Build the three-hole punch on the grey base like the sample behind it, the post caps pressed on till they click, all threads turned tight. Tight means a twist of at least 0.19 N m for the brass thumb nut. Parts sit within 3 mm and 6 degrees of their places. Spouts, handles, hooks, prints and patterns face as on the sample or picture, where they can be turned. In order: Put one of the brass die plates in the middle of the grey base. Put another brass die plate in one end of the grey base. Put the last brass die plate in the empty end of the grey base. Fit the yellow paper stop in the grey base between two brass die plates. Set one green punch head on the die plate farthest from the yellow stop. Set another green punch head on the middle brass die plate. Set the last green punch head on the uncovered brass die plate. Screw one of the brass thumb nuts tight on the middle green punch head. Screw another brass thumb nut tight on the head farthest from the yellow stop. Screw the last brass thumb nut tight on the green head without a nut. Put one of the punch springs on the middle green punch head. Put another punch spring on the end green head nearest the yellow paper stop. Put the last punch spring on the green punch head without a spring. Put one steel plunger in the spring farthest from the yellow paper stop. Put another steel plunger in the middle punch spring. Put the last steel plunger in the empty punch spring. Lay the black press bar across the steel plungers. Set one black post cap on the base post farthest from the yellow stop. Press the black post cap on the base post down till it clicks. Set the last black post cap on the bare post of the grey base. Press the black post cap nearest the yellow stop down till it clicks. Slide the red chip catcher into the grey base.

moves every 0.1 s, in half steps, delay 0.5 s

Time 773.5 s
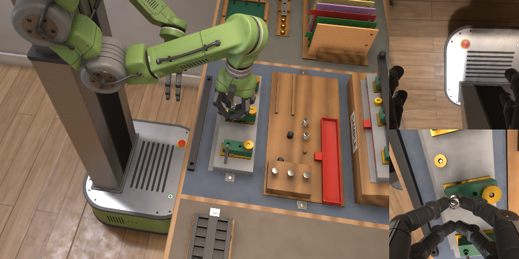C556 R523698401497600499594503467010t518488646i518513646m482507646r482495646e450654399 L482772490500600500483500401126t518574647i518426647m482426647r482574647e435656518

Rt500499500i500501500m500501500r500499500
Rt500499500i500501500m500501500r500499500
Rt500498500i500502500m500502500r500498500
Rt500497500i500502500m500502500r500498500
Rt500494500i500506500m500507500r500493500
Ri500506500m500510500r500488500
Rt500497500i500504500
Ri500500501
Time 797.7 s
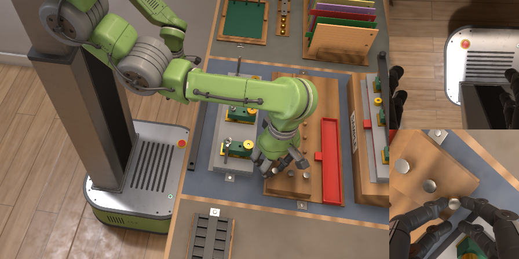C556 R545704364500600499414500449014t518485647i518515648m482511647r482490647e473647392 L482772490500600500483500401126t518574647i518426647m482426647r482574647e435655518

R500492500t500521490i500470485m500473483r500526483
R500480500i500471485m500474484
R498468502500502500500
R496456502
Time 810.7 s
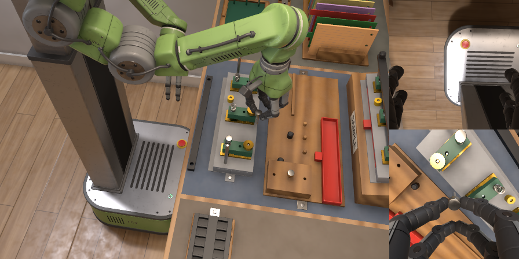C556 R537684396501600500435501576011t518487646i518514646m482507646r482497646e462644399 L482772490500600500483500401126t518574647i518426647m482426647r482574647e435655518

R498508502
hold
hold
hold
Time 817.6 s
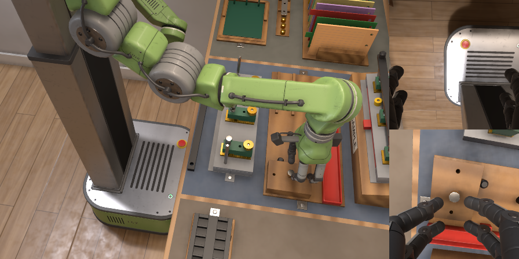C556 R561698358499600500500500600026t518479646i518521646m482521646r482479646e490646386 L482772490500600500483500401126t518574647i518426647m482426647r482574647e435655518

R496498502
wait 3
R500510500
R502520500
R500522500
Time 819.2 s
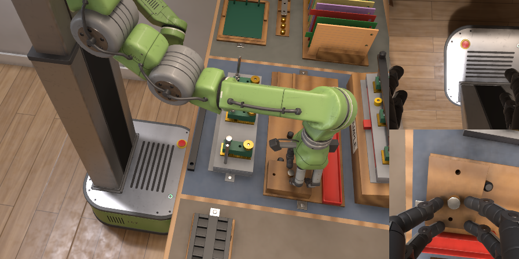C556 R561704359500600500500500600026t518479646i518521646m482521646r482479646e489648386 L482772490500600500483500401126t518574647i518426647m482426647r482574647e435655518

Rt500504500i500496500m500496500r500504500
Rt500504500i500496500m500496500r500504500
Rt500504500i500496500m500496500r500504500
Rt500504500i500495500m500496500r500504500
Rt500499500i500501500m500496500r500504500
Rm500496501r500504501
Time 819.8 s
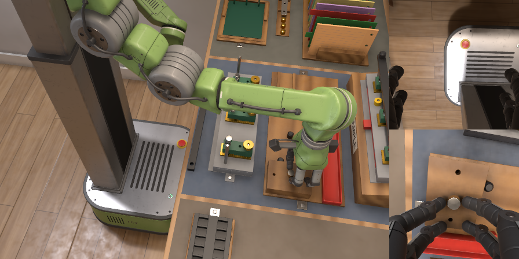C556 R561704359500600500500500600018t518483646i518517646m482517646r482483646e489648386 L482772490500600500483500401126t518574647i518426647m482426647r482574647e435655518

Ri500500499m500496500r500504500
Rm500495500r500505500
Rm500494500r500506500
Rm500495500r500505500
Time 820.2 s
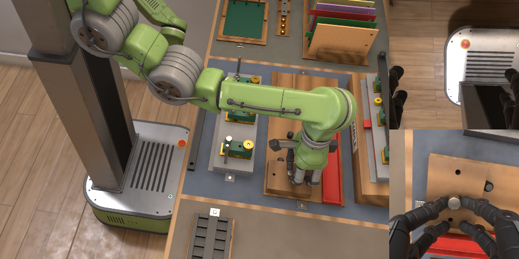C556 R561704359500600500500500600014t518485647i518516647m482513646r482487646e489648386 L482772490500600500483500401126t518574647i518426647m482426647r482574647e435655518

Rt500505498i500494498m500494497r500505497
Rt500513495i500482493m500484491r500516491
Rt500520491i500473487m500474484r500526484
R498496500t500520490i500472485m500473483r500527483
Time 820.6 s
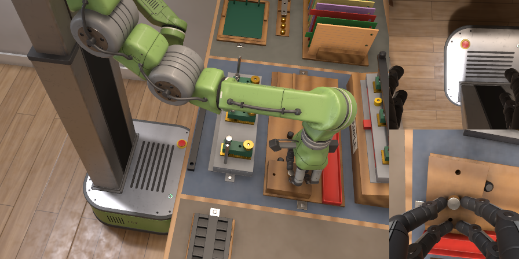C556 R561704359500600500500500600016t518484647i518516646m482508647r482492647e489648386 L482772490500600500483500401126t518574647i518426647m482426647r482574647e435655518

R498484500t500520491i500472486m500474484r500526484
R498472502
R498460504t500519491
R495456510500502500500
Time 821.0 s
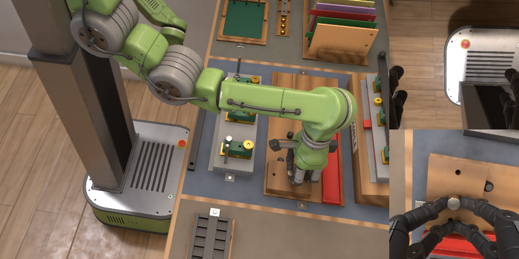C556 R561704359500600500500500600011t518486646i518514646m482505646r482494646e489648386 L482772490500600500483500401126t518574647i518426647m482426647r482574647e435655518

R486458527500512500500
R478466548500522500500
R468470571500532500500
R461470588500538500500
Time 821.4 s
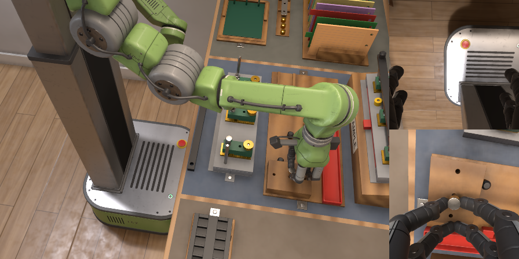C556 R561699359500600500500500600010t518487646i518514646m482505645r482495645e489647386 L482772490500600500483500401126t518574647i518426647m482426647r482574647e435655518

R458474596500540502500
R457476600500542502500
R457480600502544502500e454494528 Le500502500
R456482598502544502500e454484524 Le500502500
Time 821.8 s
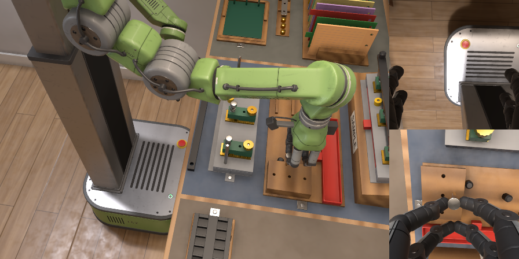C556 R557692368501600500514500599010t518487646i518514646m482505645r482495645e485647390 L482772490500600500483500401126t518574647i518426647m482426647r482574647e435655518

R457484600502544502500e454480520 Le498500500
R457486600500544500500e459482518
R457488600500544500500e461480513 Le504498498
R456488598502542500500e469486511
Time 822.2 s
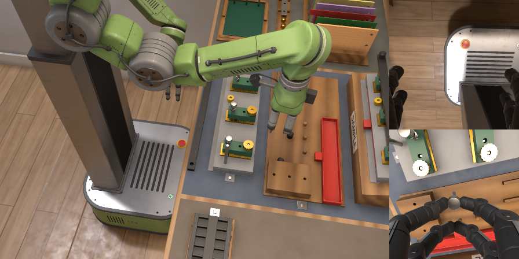C556 R548687388500600499542501591010t518487646i518514646m482505645r482495645e475647397 L482772490500600500483500401126t518574647i518426647m482426647r482574647e435655518

R460494592502540502500e477490508 Le500502500
R467496581502536502500e486496505
R475502560502526502500e490498505
R481506540502518500500e492500501
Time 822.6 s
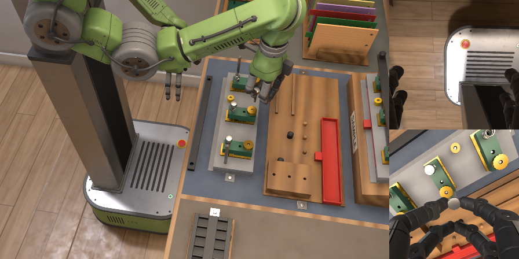C556 R539684408500600499568501573010t518487646i518514646m482505645r482495645e466643400 L482772490500600500483500401126t518574647i518426647m482426647r482574647e435655518

R490508519e494502501
R497508506e498504500
R500506500e500504500
hold
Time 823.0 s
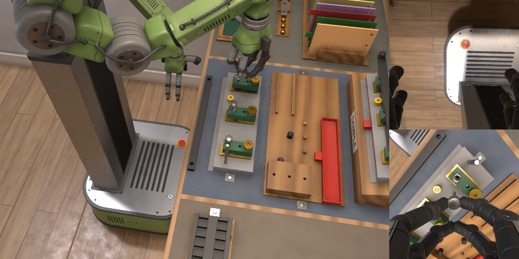C556 R532683425500600499584501554010t518487646i518514646m482505645r482495645e462642402 L482772490500600500483500401126t518574647i518426647m482426647r482574647e435655518

hold
hold
hold
hold
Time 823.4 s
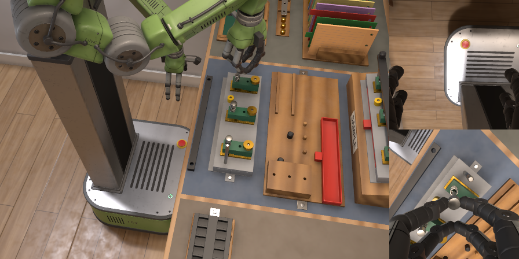C556 R531684428500600499586500551010t518487646i518514646m482505645r482495645e462643402 L482772490500600500483500401126t518574647i518426647m482426647r482574647e435655518

R500500498
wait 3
R500500500
R500502500
R500504500
R500508498
R500510498
R500510500
R500510500
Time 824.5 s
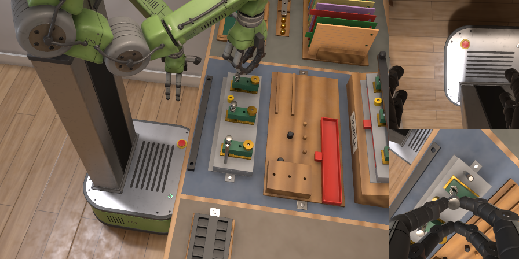C556 R531685427500600500586500551010t518487646i518514646m482505645r482495645e462643402 L482772490500600500483500401126t518574647i518426647m482426647r482574647e435655518

R500510500
R500510498
R500508498
R500508500
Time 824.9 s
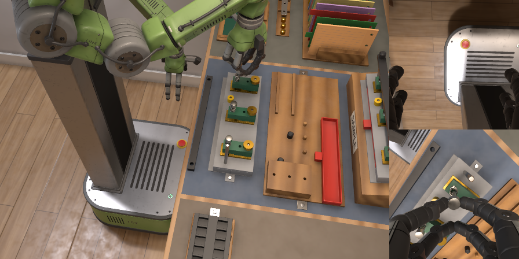C556 R531686427500600499586500551010t518487646i518514646m482505645r482495645e462644402 L482772490500600500483500401126t518574647i518426647m482426647r482574647e435655518

R498510500
R498510500
R500510500
R500510500
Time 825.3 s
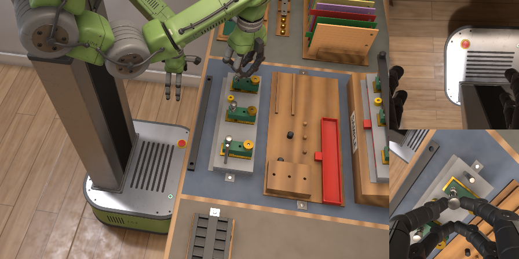C556 R531689427500600499586500551010t518487646i518514646m482505645r482495645e462645401 L482772490500600500483500401126t518574647i518426647m482426647r482574647e435655518

R498510498
R500510498
R500510500
R500510500
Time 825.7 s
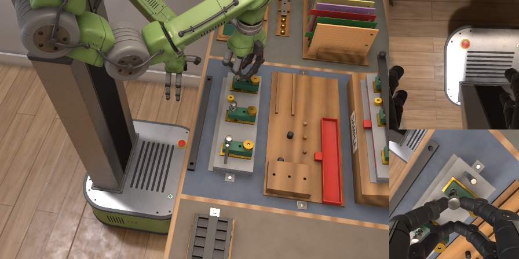C556 R531691427500600500586500551010t518487646i518514646m482505645r482495645e461646401 L482772490500600500483500401126t518574647i518426647m482426647r482574647e435655518

R500510500
R500510498
R498510498
R498506500
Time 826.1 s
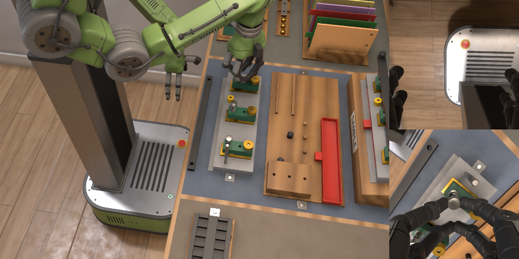C556 R531693427500600499586500551010t518487646i518514646m482505645r482495645e461648401 L482772490500600500483500401126t518574647i518426647m482426647r482574647e435655518

hold
R500500500i499472484
hold
hold
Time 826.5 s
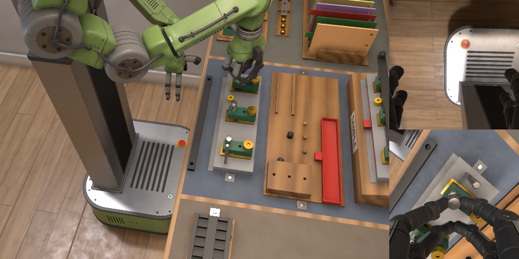C556 R531695427500600499586500551010t518487646i518514646m482505645r482495645e461649401 L482772490500600500483500401126t518574647i518426647m482426647r482574647e435655518

Rt500510496i500485494m500486493r500514493
Rt500501500i500500501m500499500r500501500
Rt500499500i500501500m500501500r500499500
Rt500499500i500501500m500501500r500499500
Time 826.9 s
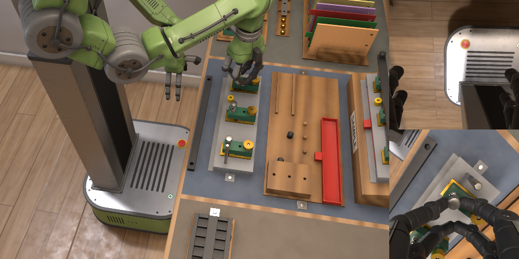C556 R531696427500600500586500551010t518487646i518514646m482505645r482495645e461649401 L482772490500600500483500401126t518574647i518426647m482426647r482574647e435655518

Rt500498499i500501499m500502499r500498499
Rt500498499i500502499m500502499r500498499
Rt500492500i500508500m500511500r500488500
Rm500512501r500488501
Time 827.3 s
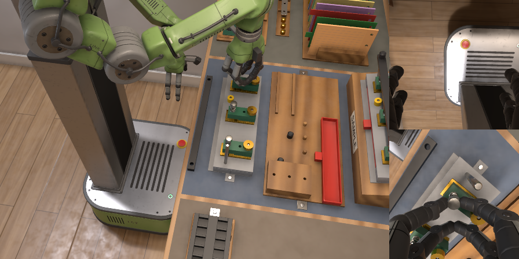C556 R531696427500600500586500551013t518486646i518515647m482506646r482494646e461649401 L482772490500600500483500401126t518574647i518426647m482426647r482574647e435655518

Rt500496501i500504501m500511501
Rt500500501i500500501r500495501
R500494500t500502500i500498500r500497500
R500482500
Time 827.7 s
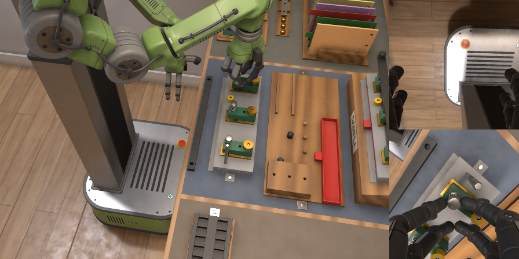C556 R531696427500600500586500551017t518483646i518517646m482508645r482492645e461649401 L482772490500600500483500401126t518574647i518426647m482426647r482574647e435655518

R494468495500504500500t500502499i500497499m500498499r500502499
R485458487500512500500t500505498i500493498m500493498r500508498
R468462477500524500500t500501500i500498500m500498500r500501500
R449474462500536500500t500505499i500493498m500493498r500506498
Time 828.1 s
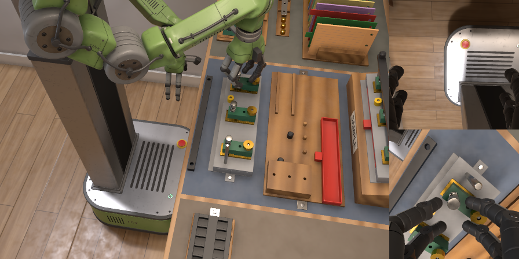C556 R531696427500600500586500551028t518478647i518522647m482520646r482480646e461649401 L482772490500600500483500401126t518574647i518426647m482426647r482574647e435655518

R431494450500548502500t500498501i500503501m500503501r500497501
R425514444500554502500m500503501r500497501e416504477
R423534443500554502500
R429550446500550500500i500502501
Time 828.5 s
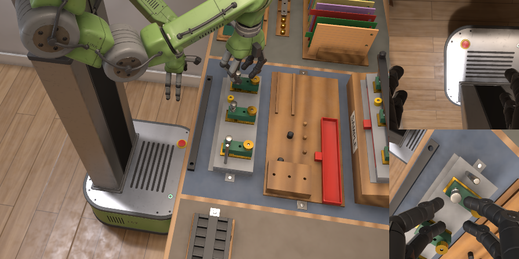C556 R529689426500600500589500546020t518482645i518518646m482517645r482483645e458646400 L482772490500600500483500401126t518574647i518426647m482426647r482574647e435655518

R440560457500544500500
R457566468498532500500
R474560480498520502500
R487548489500510502500
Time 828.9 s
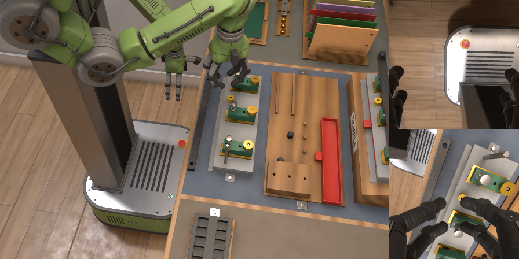C556 R515689415500600500599500513021t518481646i518518646m482518646r482482646e441647396 L482772490500600500483500401126t518574647i518426647m482426647r482574647e435656518

R496532496500504500500
R498520498
R500510500
hold
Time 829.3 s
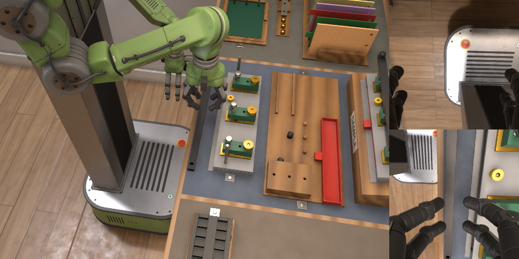C556 R504701407500600500599500486023t518480646i518520647m482519646r482481646e429651395 L482772490500600500483500401126t518574647i518426647m482426647r482574647e435656518

hold
hold
R500510500
R500520502
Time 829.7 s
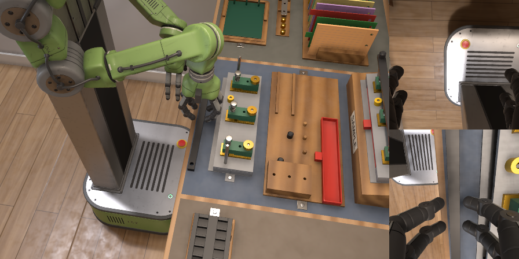C556 R503707406500600500598500482023t518480646i518520647m482519646r482481646e427652395 L482772490500600500483500401126t518574647i518426647m482426647r482574647e435656518

R500522502
R502518500
R502516500
R500514500
R498510500
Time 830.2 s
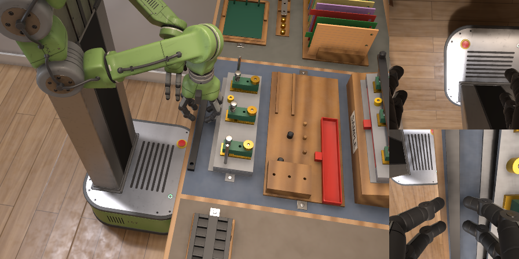C556 R503709406500600500598500482023t518480646i518520647m482519646r482481646e427653395 L482772490500600500483500401126t518574647i518426647m482426647r482574647e435656518

hold
hold
hold
Rt500504500i500495500m500495500r500504500
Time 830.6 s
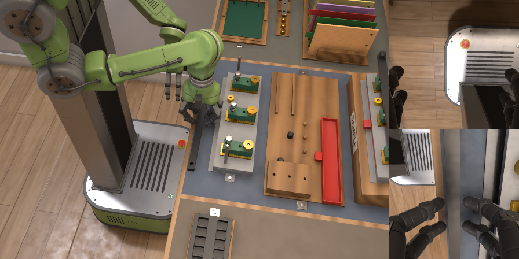C556 R503713407500600500598500483023t518480646i518520647m482519646r482481646e427654395 L482772490500600500483500401126t518574647i518426647m482426647r482574647e435656518

hold
Rt500504500i500494500r500504500
Rt500504500i500494500m500495500r500504500
Rt500504499i500492497m500493498r500506498
Rt500515493i500477489m500477489r500523490
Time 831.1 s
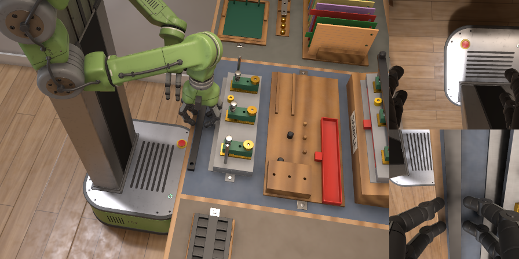C556 R503714406500600500598500483022t518481646i518519647m482519646r482481646e427654395 L482772490500600500483500401126t518574647i518426647m482426647r482574647e435656518

Rt500525486i500464477m500464478r500536479
Rt500529483i500461474m500461474r500540474
R502492500r500539475
R502480500t501527485r500538476
R502464500
R504446500
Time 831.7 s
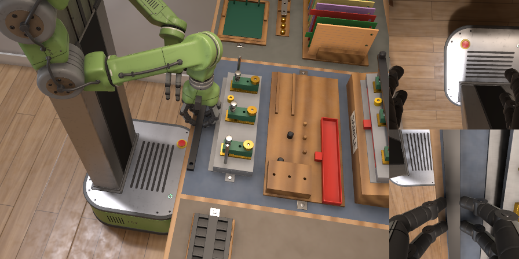C556 R503714406500600500598500483012t518485646i518514646m482514646r482485646e427654395 L482772490500600500483500401126t518574647i518426647m482426647r482574647e435656518

R514426499
R524416498
R540414497e551472510 Le500500498
R554420493498500502500e563466511 Le500500496
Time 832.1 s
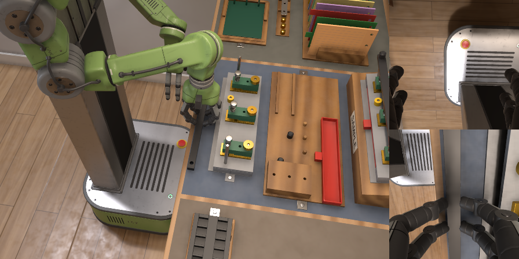C556 R503711406500600500598500483011t518486645i518513646m482513646r482486646e427653395 L482772490500600500483500401126t518574647i518426647m482426647r482574647e435656518

R564432492
R566448494
R558470495
R544490494500500498500
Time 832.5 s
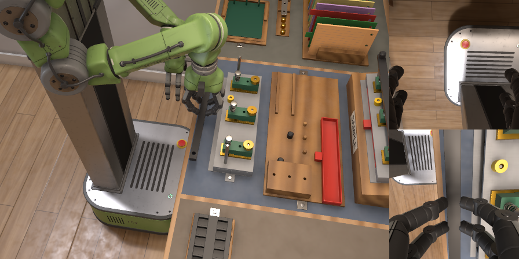C556 R507696406500600500598500483011t519486645i518513646m482513646r482486646e434649396 L482772490500600500483500401126t518574647i518426647m482426647r482574647e435656518

R526504496
R510508499
R502506500
R500502500
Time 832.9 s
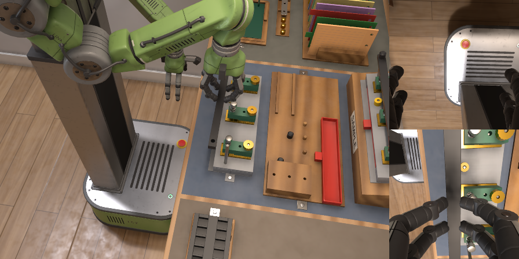C556 R519683405499600500598501483011t519486645i518513646m482513646r482486646e448644398 L482772490500600500483500401126t518574647i518426647m482426647r482574647e435655518

hold
hold
hold
R498500500500498500500
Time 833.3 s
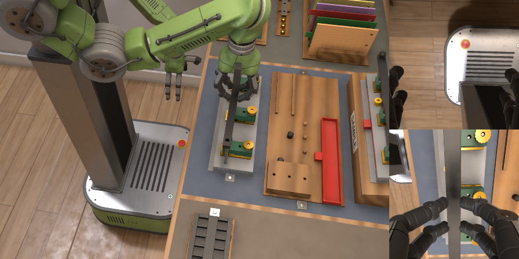C556 R524684404500600500598500482011t519486645i518513646m482513646r482486646e451645399 L482772490500600500483500401126t518574647i518426647m482426647r482574647e435655518

R498502502500496500500
R498506502
R500510500
R500510498
R500510500
R500510500
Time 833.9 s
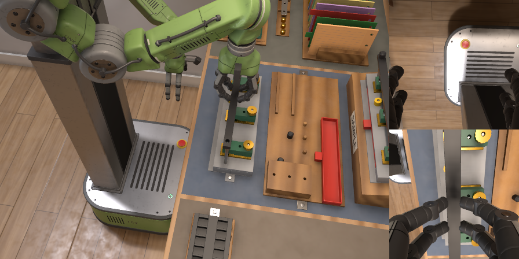C556 R524684405500600500599500483011t519486645i518513646m482513646r482486646e451645399 L482772490500600500483500401126t518574647i518426647m482426647r482574647e435655518

R500510500
R498510500
R498510500
R500510500
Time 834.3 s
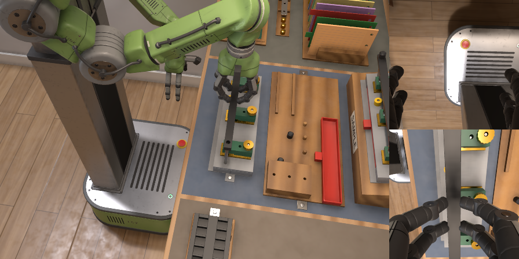C556 R524686405500600500599500484011t519486645i518513646m482513646r482486646e451647399 L482772490500600500483500401126t518574647i518426647m482426647r482574647e435655518

R500512500
R500510500
R500510498
R500510498
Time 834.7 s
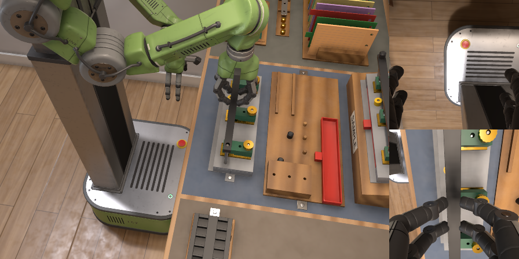C556 R524689405500600500599500484011t519486645i518513646m482513646r482486646e450648399 L482772490500600500483500401126t518574647i518426647m482426647r482574647e435655518

R498510500
hold
R498504500
hold
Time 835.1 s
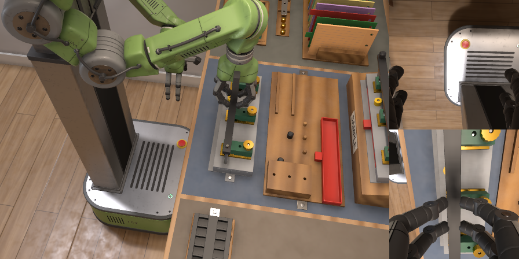C556 R524691405500600500599500484011t519486645i518513646m482513646r482486646e450649399 L482772490500600500483500401126t518574647i518426647m482426647r482574647e435655518

hold
R500500500
hold
hold
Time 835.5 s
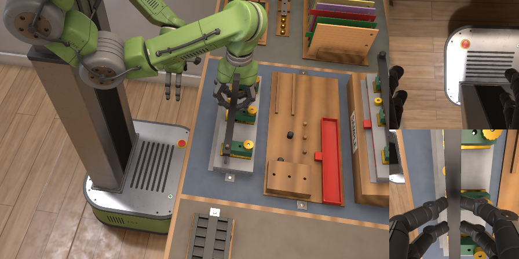C556 R524692405500600500599500484011t519486645i518513646m482513646r482486646e450650399 L482772490500600500483500401126t518574647i518426647m482426647r482574647e435655518

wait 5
Rt499519491i501471485m501471485r501528485
Rt500506498i500491497m500491497r500509497
Rt500499500i500501500m500501500r500499500
Rt501499500i500501500m500501500r500499500
Rt500498500i500501500m500501500r500499500
Ri500501500m500501500r500499500
Rt500498500r500499500
Ri500501499m500501499
R500496500i500501499m500502499r500498499
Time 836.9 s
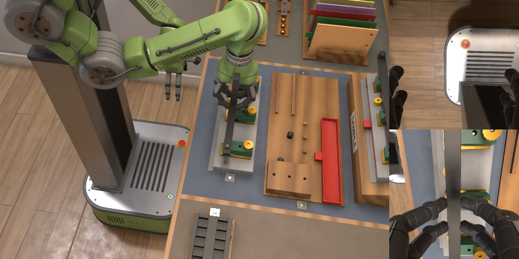C556 R524692405500600500599500484015t518485646i518515647m482515646r482484646e450650399 L482772490500600500483500401126t518574647i518426647m482426647r482574647e435655518

R500486500i500501500m500501500r500499500
R502476496498500500500i500503500m500503500r500499500
R509470485492500503500t500499501r500498501
R522470472484500503500t500498500m500502500e530468501 Le500500500
R540484454472500504500e545468504 Le500500500
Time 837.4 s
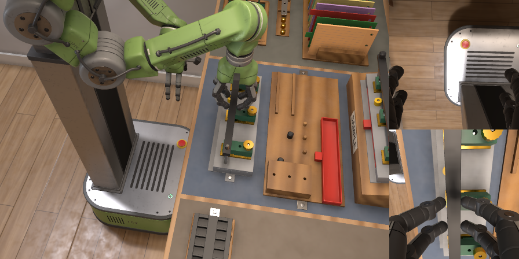C556 R524692405500600500599500484019t519482646i518517646m482517646r482482646e450650399 L482772490500600500483500401126t518574647i518426647m482426647r482574647e435655518

R553504439462500507500t500499500m500501501e559482505
R562520428455500508500e569496508
R566530424453500508500e571504508
R565538422452500506500
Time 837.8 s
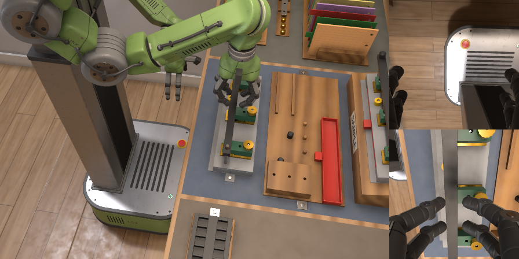C556 R526687402499600494599500484022t519481647i518519646m482519646r482481646e453646399 L482772490500600500483500401126t518574647i518426647m482426647r482574647e435655518

R562542426452500506500
R556542433456500506500
R547540444464500503500
R535536459474500502500
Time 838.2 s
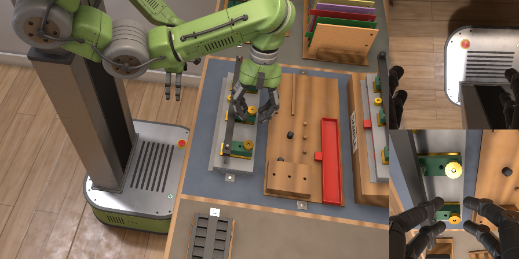C556 R538690387493594466599501484024t519480646i518520646m482520647r482480647e467643400 L482772490500600500483500401126t518574647i518426647m482426647r482574647e435656518

R520530474484498501500
R509520489492498499500
R500512496
R498504500
